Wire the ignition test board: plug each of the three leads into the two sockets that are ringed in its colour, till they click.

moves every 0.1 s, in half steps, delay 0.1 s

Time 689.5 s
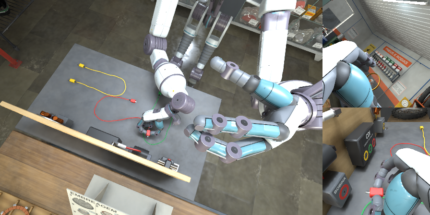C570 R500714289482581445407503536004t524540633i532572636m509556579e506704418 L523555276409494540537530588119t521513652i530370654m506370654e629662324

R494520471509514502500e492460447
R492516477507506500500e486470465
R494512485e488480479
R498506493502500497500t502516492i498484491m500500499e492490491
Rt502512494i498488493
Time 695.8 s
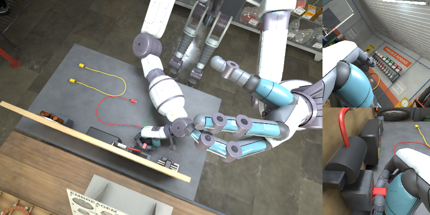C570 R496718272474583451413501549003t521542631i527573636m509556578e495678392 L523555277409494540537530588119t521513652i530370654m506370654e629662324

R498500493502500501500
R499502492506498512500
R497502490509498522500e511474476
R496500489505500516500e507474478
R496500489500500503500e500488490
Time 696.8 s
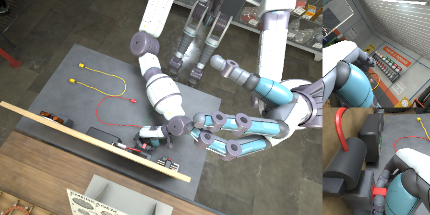C570 R496718272482583448413511548003t520542631i527573636m509556578e492678394 L522555277409495540537530588119t521513652i530370654m506370654e629662324

R497502488507500520500
R497502488507500518500
hold
hold
R497500488497500490500
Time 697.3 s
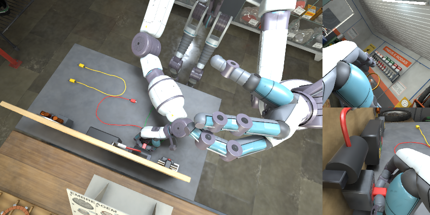C570 R496718272474583451412500548003t520542631i527573636m509556578e494676392 L523555277409494540537530588119t521513652i530370654m506370654e629662324

R495502486496498485500
R495502486502498504500
R495502486509498524500
R496500485506500515500
R497500488499500494500e496492495
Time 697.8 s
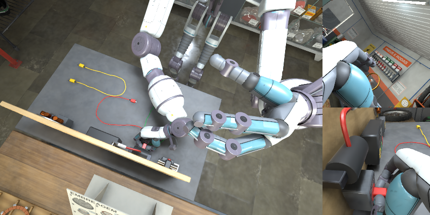C570 R496718272472583451412498547003t520542631i527573636m509556578e495676391 L523555277409495540537530588119t521513652i530370654m506370654e629662324

R496500492
R498500496499498494500
R500500500
R502500501
R501500498
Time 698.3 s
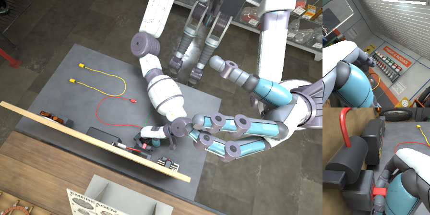C570 R496718272474583450412501547003t521542631i527573636m509556578e493676392 L522555277409494540537530588119t521513652i530370654m506370654e629662324

R500500497
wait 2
R500500497
hold
Rt504516493i504482490
Rt501506498i501493497
Rt500499500i500499500
Ri500501500
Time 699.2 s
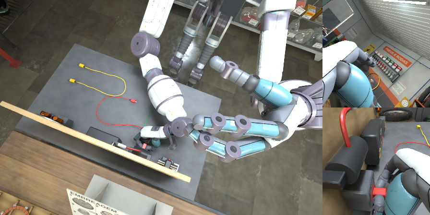C570 R496718272475583450412501547004t521541632i527573636m509556578e493676392 L523555277409494540537530588119t521513652i530370654m506370654e629662324

Rt501499500
R500502497t501499500i500500499
Rt501497500i500502500
Rt501493501i499508499m500499504
Rt502494501i499508499m500499507
Rt502497501i499505499m500500507
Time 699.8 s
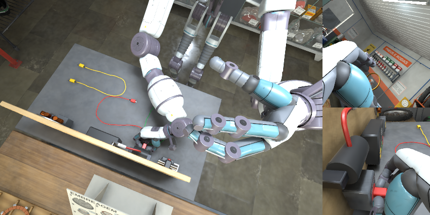C570 R496718272475583451412501547010t521536632i526578636m509556579e493676392 L523555276409494540537530588119t521513652i530370654m506370654e629662324

Rt502501501i500501500m500500507
Rt502501501i500499500m500500507
Rt503501501m500498505
Ri500499500m500499505
Rm499500504
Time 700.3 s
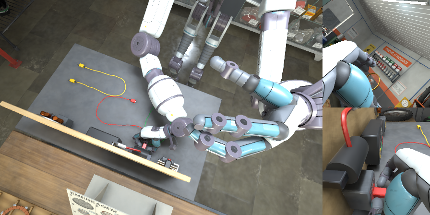C570 R496718272475583451412501547013t523535633i526582635m509555590e493676392 L523555277409494540537530588119t521513652i530370654m506370654e629662324

Rm499501504
Rt503500500m500501504
Rt503498500i500501500
R498500499
R500496503
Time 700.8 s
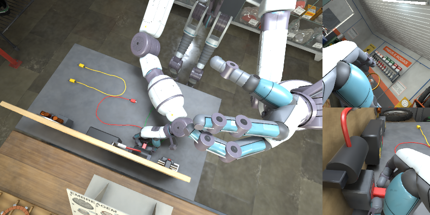C570 R496718272475583451412501547013t524535633i526582635m509554593e493676392 L523555277409494540537530588119t521513652i530370654m506370654e629662324

R502488511499500502500t503498501
R504478521496500502500m500500499
R508470536492502504500t499500500m500500498
R506464552488504506500t498501500
R490466567486508509500e455520544
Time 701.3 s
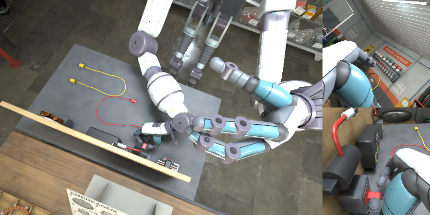C570 R497713277473581448412501547016t527533634i526583635m509555594e490678395 L523555276409494540537530588119t521513652i530370654m506370654e629662324

R476472572486510509500t499501500e466534555
R464484561491512506500e516570562
R461496548496514502500e551582558
R458502543498516503500e551568548
R448498546496518505500e544552545
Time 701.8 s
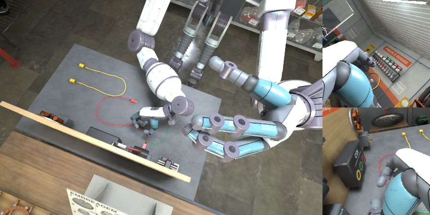C570 R490707293465575444416502555015t525534634i526583635m509555593e488692410 L522556277409495540537530588119t521513652i530370654m506370654e629662324

R430502560498522503500e542552551
R416502572498526503500e540550553
R411504575499528504500e536544549
R411502575499528504500e528534543
R409504574499528504500e521528538
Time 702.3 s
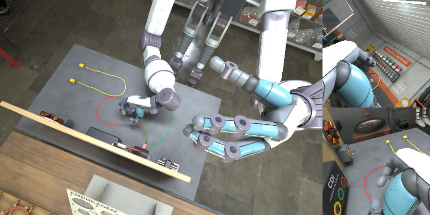C570 R470707310453573450429502570014t525534634i526583635m509555593e499705423 L522555277409494540537530588119t521513652i530370654m506370654e629662324

R409502574499528504500e515522534
R408504576499530504500e508518529
R408502576499530504500e504512525
R409502574499528504500e502510521
R410504573499530504500e503506512
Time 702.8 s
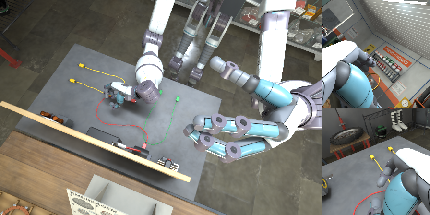C570 R445708331441572463449502586014t525534634i526583635m509555593e502711432 L523555276409494540537530588119t521513652i530370654m506370654e629662324

R412506567502536504500e511500496
R417504557502540504500e519492472
R421506548499546504500e530484447
R423508542501552506500e530472427
R428508536501556506500e523456410
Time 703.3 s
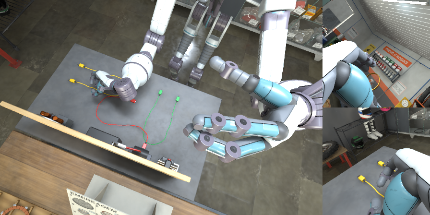C570 R422709349430570484480501598014t525534634i526583635m509555593e505710429 L523555277409495540537530588119t521513652i530370654m506370654e629662324

R430512533501556506500e511444406
R432522531500552503500e495436411
R436528529501544498500e477438425
R446534525501534496500e464448448
R457536520499522494500
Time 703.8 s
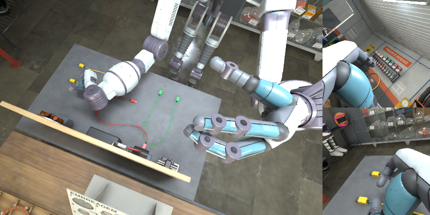C570 R403713359430569519526501596014t525534634i526583635m509555593e506696407 L523555276409494540537530588119t521513652i530370654m506370654e629662324

R470532513496510495500
R482524507496504495500
hold
hold
hold
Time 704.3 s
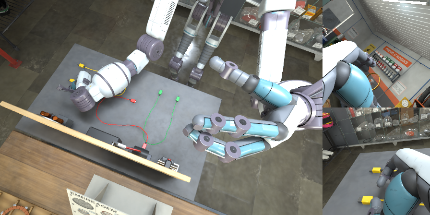C570 R396721363435572526537500593014t525534634i526583635m509555593e499691403 L523555276409494540537530588119t521513652i530370654m506370654e629662324

hold
R491510506500498500500e485508516
R480520513500496500500e476512525
R470530520500494500500e484512521
R469534522500494500500
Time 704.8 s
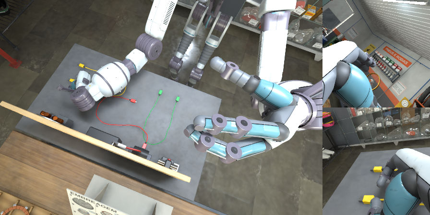C570 R395723364435572525536500593014t525534634i526583635m509555593e497692406 L523555276409494540537530588119t521513652i530370654m506370654e629662324

R477536518500496500500
R487532508
R494524501
R497516500
R499508502
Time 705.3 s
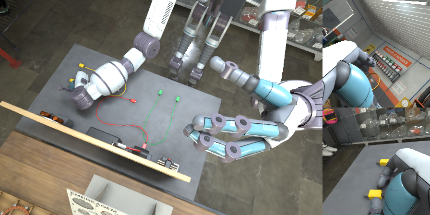C570 R389731367434572523533500594014t525534634i526583635m509555593e494693408 L523555276409494540537530588119t521513652i530370654m506370654e629662324

Rt499500500
R500504500
hold
Rt499501500i500498500
R500502500t499504500i500495500
R500500500
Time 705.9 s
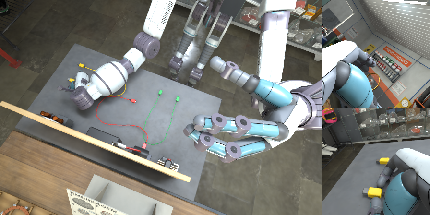C570 R389732367434572523533501594014t525534633i526582635m509555593e494693408 L523555276409494540537530588119t521513652i530370654m506370654e629662324

Rt499504500i500495500
R500504500i501495500
Ri501495500
Rt500502500i501495500
Rt499501499i500497499
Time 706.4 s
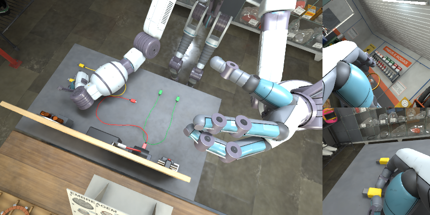C570 R389732367434572523533501594006t525538634i527574636m509555593e494693408 L523555276409494540537530588119t521513652i530370654m506370654e629662324

Rt500509496i501491495m500500497
R500498500t501516493i503484492m500499496
R501490498t502518492i504483491
R510476490t502516493i503485492m500500496e502500501
R522464481500498500500t501512495i498489494m500500496e503502500
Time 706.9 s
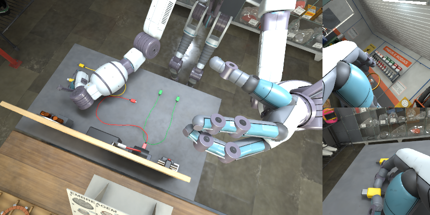C570 R390731367434572523533500594002t524540633i536571635m509554589e495693408 L522555276409494540537530588119t521513652i530370654m506370654e629662324

R536458472500494500500t501508497i492494497m500500496e508508506
R545454466501488498500i498492496m500500496
R552458464500476497500t502509496i501491495m500500496e534528518
R558466466498464496500t502511495i502489493m500500496e534542538
R556476472501454496500t502513495i502487493m500500496e529554562
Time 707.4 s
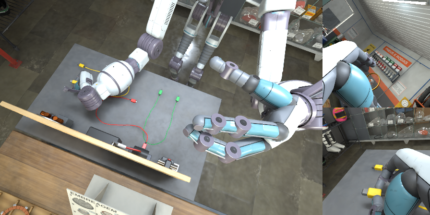C570 R401719358433573513520501598003t523540633i527572636m509554583e499697410 L523555276409494540537530588119t521513652i530370654m506370654e629662324

R552480477501448496500t502514494i502486492m500501497e528552569
R552488477502446494500t502516493i503484491e532550567
R553484472501446496500t502515493i503485491m500501499e532542561
R559490464501448496500t502516493i503484491m500501499e530534553
R566492452501452496500t503518491i504483489e515524544
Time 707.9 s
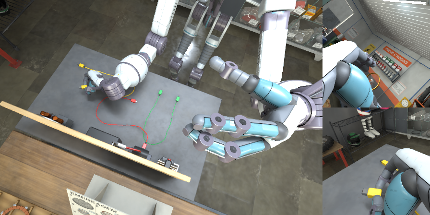C570 R415714350438576481472500596004t523540633i527572636m509555579e507710427 L523555276409494540537530588119t521513652i530370654m506370654e629662324

R574496441502456497500e508516529
R579500432502460497500e516510512
R585502424501462496500t502517492e524504498
R586502422501464496500e503500500
R586504422502464497500e484496501
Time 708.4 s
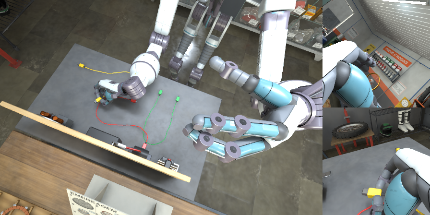C570 R437713331452579461438500578004t523540633i527572636m509556578e513714433 L523555276409494540537530588119t521513652i530370654m506370654e629662324

R583504423502462497500e495496494
R583504423502462497500e511496486
R581504423502464497500e510494480
R565506424504470495500e482486477
R546512432504476495500e470480473
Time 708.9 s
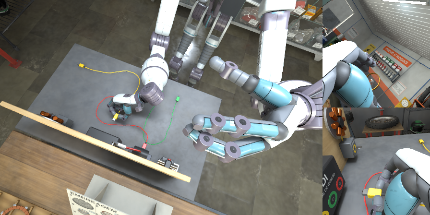C570 R460714310468581450416499554004t523540633i527572636m509556578e513713430 L523555276409494540537530588119t521513652i530370654m506370654e629662324

R522518444504484495500e482480471
R508520456505490494500
R498516469504496495500
R496510482
R496504492501500498500t502516493i503484490
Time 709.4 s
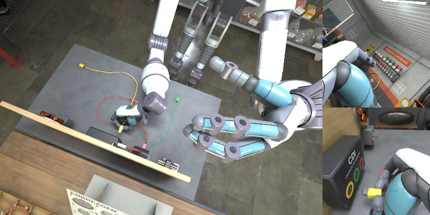C570 R465719297476584451410500544004t523540633i527572636m509556578e509708422 L523555276409494540537530588119t521513652i530370654m506370654e629662324

Rt501511495i502487493m500500499
R497500500500500500500t501507497i502491495
hold
hold
Rm500500501
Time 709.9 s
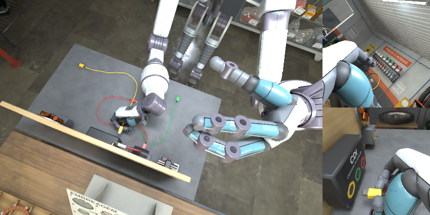C570 R465719296476584451410501544004t522539633i527572636m509556577e509707421 L523555276409494540537530588119t521513652i530370654m506370654e629662324

R500500497
R498498493500502500500
R497498488499506502500
R495498484499508502500e490484477
R496498482500508500500e480482477
R494496485500506500500t501509497i502490495e479482482
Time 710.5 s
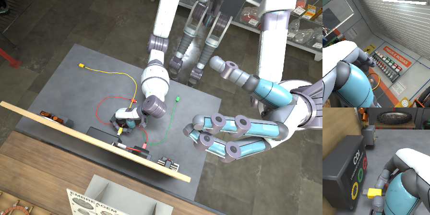C570 R464719294474584452412500547004t522539633i527572636m509556578e509705418 L523555276409494540537530588119t521513652i530370654m506370654e629662324

R496500492t500508497i501491495e486490489
hold
hold
Ri502491495
hold
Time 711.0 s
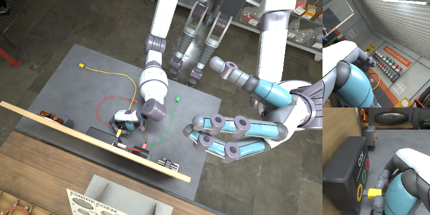C570 R463718292473584452413500550004t521540633i527572636m509556578e506703416 L523555276409494540537530588119t521513652i530370654m506370654e629662324

R500500497
R495498494
R494498491
R496500492
R499500492500502500500
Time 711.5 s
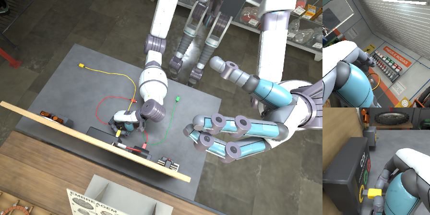C570 R463718291473584452413500550004t521540633i527572636m509556578e505702415 L523555276409494540537530588119t521513652i530370654m506370654e629662324

R499500492499502502500
R497500490499502502500i502490494
R497500490t502510496i502488493e488490493
R497500490t503512496i502487493e483490492
R498502493t504514495i502486492e491494496
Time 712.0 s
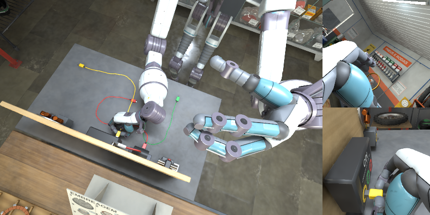C570 R462718289472583452414500551004t519540632i527572635m509556578e505701413 L523555277409494540537530588119t521513652i530370654m506370654e629662324

R499504494500500500500t505515494i503484491e498498496
Rt506517493i504482490
hold
R498502493t506522490i505478486
R496500489500502500500t507523489i505477485
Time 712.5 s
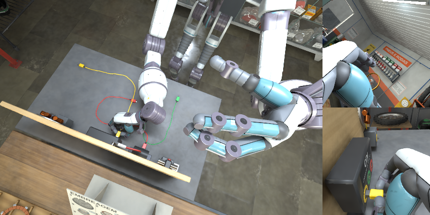C570 R462718289471583452414500551004t519540632i527572635m509556578e504700413 L523555277409494540537530588119t521513652i530370654m506370654e629662324

R496500485
R496500485
R497500488
R497500488
hold
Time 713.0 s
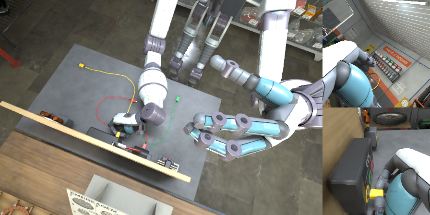C570 R462718288471583452415500552004t518540632i527572636m509556578e504699412 L523555277409494540537530588119t521513652i530370654m506370654e629662324

hold
hold
hold
hold
hold
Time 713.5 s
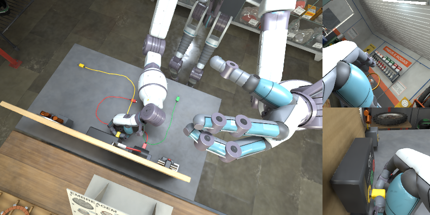C570 R462718287471583452415500552004t519540632i527572636m509556578e504699411 L523555277409494540537530588119t521513652i530370654m506370654e629662324

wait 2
R499502492
R498502489
R498500486e492488487
R498502483e485484486
R496502485500500500500t508523488e490486487
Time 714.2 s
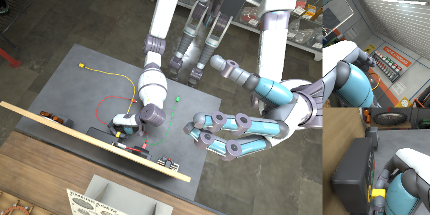C570 R462718287471583452415500552003t519541632i527573636m509556578e503699411 L523555277409494540537530588119t521513652i530370654m506370654e629662324

R498504489
hold
hold
hold
hold
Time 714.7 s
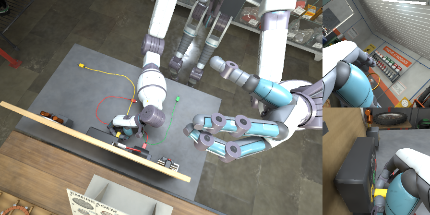C570 R461718286471583452415500552003t520541632i527573636m509556578e502697410 L523555277409494540537530588119t521513652i530370654m506370654e629662324

R500500493
hold
Rt507521490i504478486
R499500494t506518492i503481489
R500500497t506515493i503483490
Rt506514494i502485491
Rt505512495i500486492
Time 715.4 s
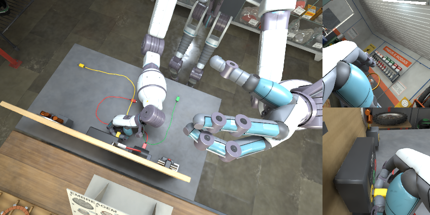C570 R461718286471583452415500552003t520541632i529572636m509556578e502697410 L523555277409494540537530588119t521513652i530370654m506370654e629662324

Rt505511496i500487493
Ri500488493
Rt505511496
Ri502489494
Rt503508497i502491495
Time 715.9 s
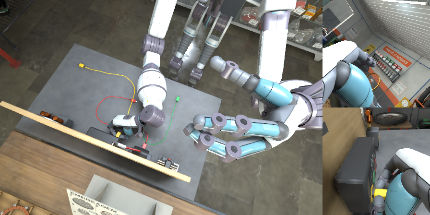C570 R462718286471583452415500552004t520540632i527573636m509556578e502697410 L523555277409494540537530588119t521513652i530370654m506370654e629662324

Rt501503499i500497499
Rt500499500i499500500
Ri500501500
Rt501499500i500501500
Rt501499500i500501500
Rt500497500i499503500
Rt501494501i499507499m500499504
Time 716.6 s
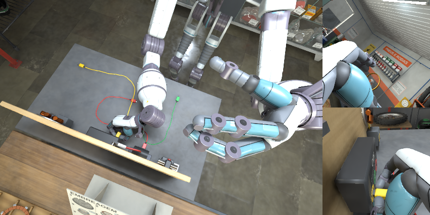C570 R461718285471583452415500552007t520538632i527575636m509556578e502697410 L523555276409494540537530588119t521513652i530370654m506370654e629662324

Rt502496501m500498508
Rt503499500i500503499m500498509
R499500502t503502500m500499509
R501500506t503503500i500499500m500500506
R503502510m500501504
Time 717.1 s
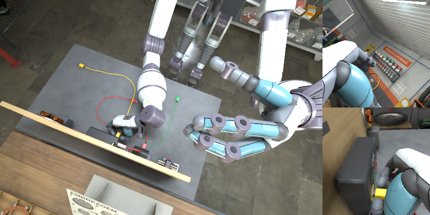C570 R461718285471583452415500552012t522534633i526581635m509553588e502697410 L523555276409494540537530588119t521513652i530370654m506370654e629662324

R508504519m500501502
R513504530
R512506531
R509506524
R506506515
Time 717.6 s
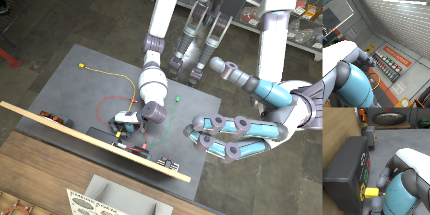C570 R463719291471583452415500552010t525537633i526580635m509554592e503701415 L523555276409494540537530588119t521513652i530370654m506370654e629662324

hold
hold
hold
hold
R501500498i500498500
R501502498t500503500i501495500
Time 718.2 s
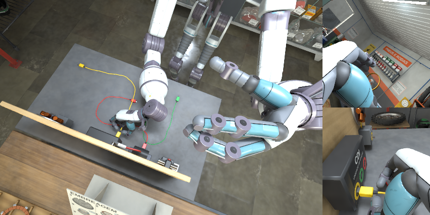C570 R464719293471583452415500552010t525537633i526580635m509554592e503702416 L523555276409494540537530588119t521513652i530370654m506370654e629662324

hold
Rt500503500i501495500
Rt499503500i500495500
Ri500495500
Rt500503500i501495500
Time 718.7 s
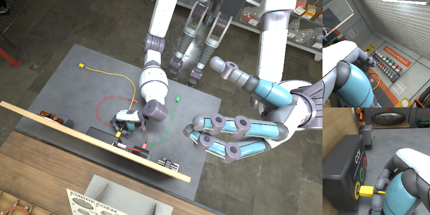C570 R464720293471583452415500552004t524540633i527574635m509554592e503702416 L523555276409494540537530588119t521513652i530370654m506370654e629662324

Rt500504500i500495500
Rt500499500i500495500
Rt501504498i501497498
Rt501509496i501493496m500500496
Rt501513494i502490494
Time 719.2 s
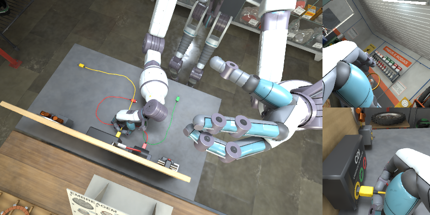C570 R464720293471583452415500552000t524541634i527568636m509554592e503702416 L523555276409494540537530588119t521513652i530370654m506370654e629662324

Rm500500496
Rm500500496
Rm500500496
Rm500500496
R498502496m500500496
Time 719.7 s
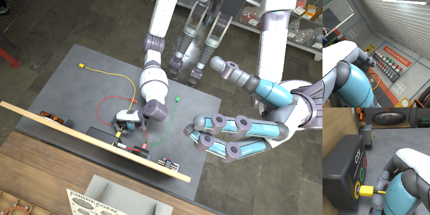C570 R465720293471583452415500552000t524542634i527568635m509555586e503702416 L523555276409494540537530588119t521513652i530370654m506370654e629662324

R495502494
R493502492m500500496
hold
hold
Rm500501499
